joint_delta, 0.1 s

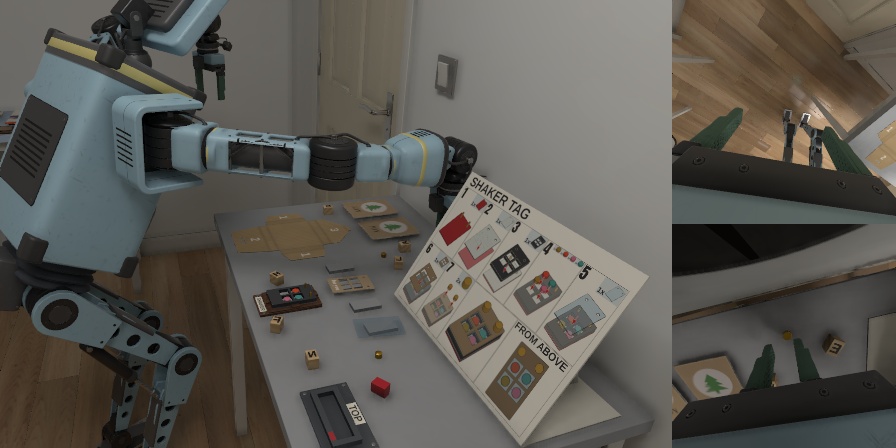R joints 117 57 -89 46 91 -86 13, 573 -605 47, 1 1 -100, -41 -91 -1, 28. L joints 152 49 -99 106 -66 98 -122, 467 242 256, 0 0 -100, 0 -100 0, 110. Torso joints 357. Base. Camera -419 -1244 622, 63 64 -43, 72 -69 4

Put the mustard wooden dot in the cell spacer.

R495499501496500505497500 B500500500
